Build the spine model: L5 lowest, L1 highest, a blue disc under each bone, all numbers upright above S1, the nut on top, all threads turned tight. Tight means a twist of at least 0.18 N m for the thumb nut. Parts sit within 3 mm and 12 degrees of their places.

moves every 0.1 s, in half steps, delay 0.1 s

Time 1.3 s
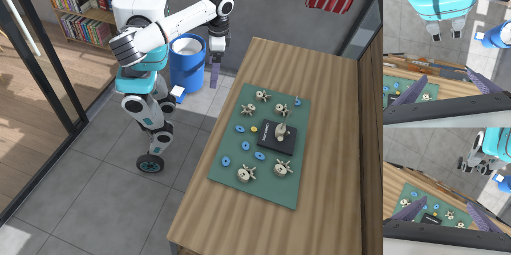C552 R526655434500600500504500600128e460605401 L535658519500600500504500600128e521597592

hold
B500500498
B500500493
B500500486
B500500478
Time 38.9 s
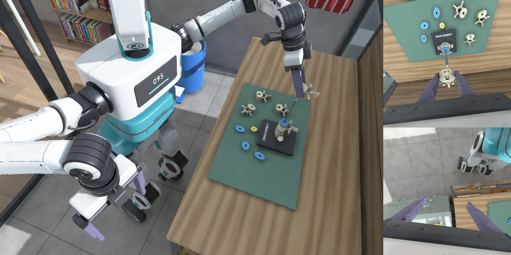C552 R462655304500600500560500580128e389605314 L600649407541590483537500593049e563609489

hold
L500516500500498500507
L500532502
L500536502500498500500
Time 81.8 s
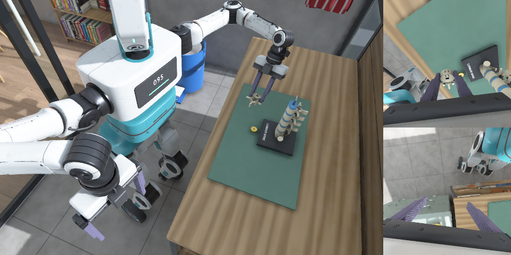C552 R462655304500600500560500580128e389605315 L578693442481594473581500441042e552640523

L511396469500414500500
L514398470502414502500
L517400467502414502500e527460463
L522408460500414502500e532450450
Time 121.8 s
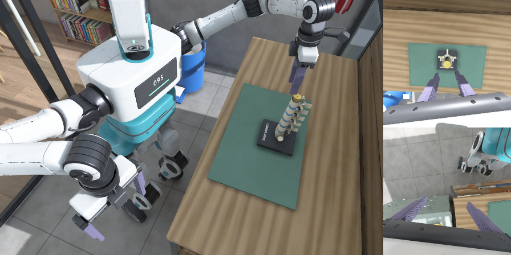C552 R461655304500600500560500580128e389605315 L591646411510599496480498402050e563608478

L428490528491500479500
L449496520495500487500
L472498510497500495500
L489498505
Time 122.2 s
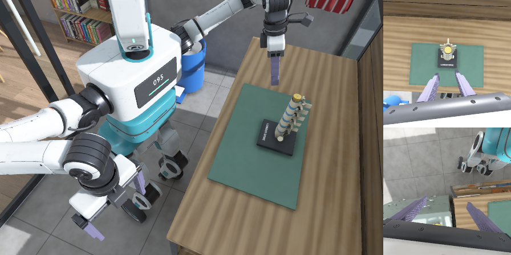C552 R461655304500600500560500580128e389605315 L577644417524596490480495402050e560607492

hold
hold
hold
hold
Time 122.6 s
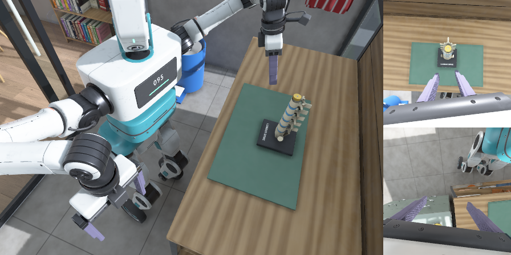C552 R462655304500600500560500580128e389605315 L576644417524597490480495402050e560607493

hold
hold
hold
hold
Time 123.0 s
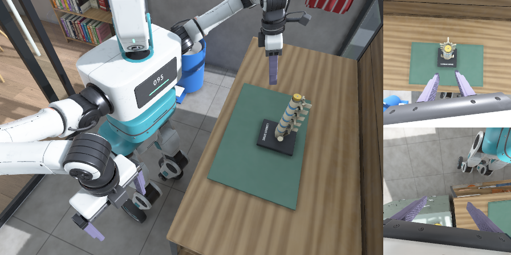C552 R462655304500600500560500580128e389605315 L576644417524597490480495402050e560607493

hold
hold
hold
hold
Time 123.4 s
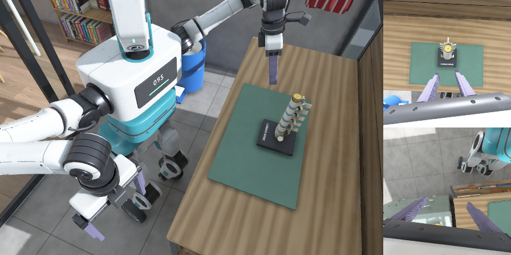C552 R462655304500600500560500580128e389605315 L577644417524597490480495402050e560607493

done
